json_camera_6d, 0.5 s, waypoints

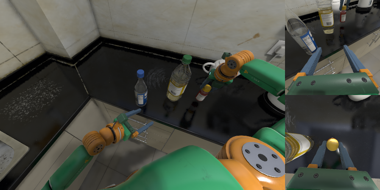R 328 -35 569, 10 32 94, 91 34 -21, 38. L 8 99 500, 68 -20 71, 65 61 -45, 72. Camera 1355, 0 -60 -80
{"right": {"position": [0.328, -0.035, 0.569], "rotation": [0.392, -0.883, 0.257, 0.914, 0.344, -0.213], "gripper": 0.038}, "left": {"position": [0.008, 0.099, 0.500], "rotation": [0.345, -0.767, -0.541, 0.650, 0.611, -0.452], "gripper": 0.072}}

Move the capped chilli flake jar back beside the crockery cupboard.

{"right": {"position": [0.374, -0.056, 0.611], "rotation": [0.462, -0.859, 0.221, 0.876, 0.403, -0.265], "gripper": 0.028}, "left": {"position": [0.008, 0.099, 0.500], "rotation": [0.345, -0.767, -0.541, 0.650, 0.611, -0.452], "gripper": 0.072}}
